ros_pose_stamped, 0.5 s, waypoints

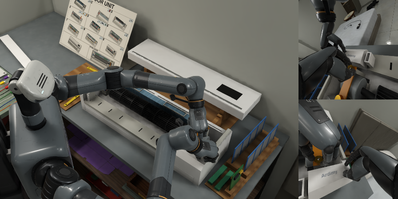R 615 -164 146, 3 17 -99, 97 -23 -1, 6, tips 17 30 124, 25 61 125, 6 44 75, -13 40 67. L 621 -68 144, 3 -3 -100, 17 99 -2, 13, tips 27 -31 123, 25 -64 125, 6 -57 123, -14 -43 56. Base. Camera 172 -793 1165, 24 68 -69, 94 -33 0
right_pose: {position: {x: 0.6149, y: -0.1641, z: 0.1462}, orientation: {x: -0.782, y: -0.618, z: -0.064, w: 0.056}}
right_gripper: {position: 0.0057}
right_thumb: {thumb_x: 0.0165, thumb_y: 0.0303, thumb_z: 0.1238}
right_index: {index_x: 0.0248, index_y: 0.0610, index_z: 0.1250}
right_middle: {middle_x: 0.0056, middle_y: 0.0439, middle_z: 0.0750}
right_ring: {ring_x: -0.0131, ring_y: 0.0404, ring_z: 0.0668}
left_pose: {position: {x: 0.6214, y: -0.0678, z: 0.1436}, orientation: {x: 0.084, y: 0.996, z: -0.013, w: 0.018}}
left_gripper: {position: 0.0132}
left_thumb: {thumb_x: 0.0269, thumb_y: -0.0308, thumb_z: 0.1226}
left_index: {index_x: 0.0250, index_y: -0.0637, index_z: 0.1254}
left_middle: {middle_x: 0.0056, middle_y: -0.0572, middle_z: 0.1235}
left_ring: {ring_x: -0.0135, ring_y: -0.0427, ring_z: 0.0562}
base: {forward: 0.0000, left: 0.0000, turn_left: 0.000}

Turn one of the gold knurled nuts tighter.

right_pose: {position: {x: 0.6138, y: -0.1642, z: 0.1388}, orientation: {x: -0.782, y: -0.617, z: -0.064, w: 0.055}}
right_gripper: {position: 0.0048}
right_thumb: {thumb_x: 0.0165, thumb_y: 0.0313, thumb_z: 0.1239}
right_index: {index_x: 0.0248, index_y: 0.0615, index_z: 0.1253}
right_middle: {middle_x: 0.0056, middle_y: 0.0440, middle_z: 0.0754}
right_ring: {ring_x: -0.0132, ring_y: 0.0404, ring_z: 0.0669}
left_pose: {position: {x: 0.6168, y: -0.0679, z: 0.1432}, orientation: {x: 0.092, y: 0.996, z: -0.008, w: 0.012}}
left_gripper: {position: 0.0164}
left_thumb: {thumb_x: 0.0270, thumb_y: -0.0286, thumb_z: 0.1229}
left_index: {index_x: 0.0250, index_y: -0.0648, index_z: 0.1254}
left_middle: {middle_x: 0.0056, middle_y: -0.0596, middle_z: 0.1236}
left_ring: {ring_x: -0.0134, ring_y: -0.0423, ring_z: 0.0562}
base: {forward: -0.0001, left: 0.0000, turn_left: 0.000}
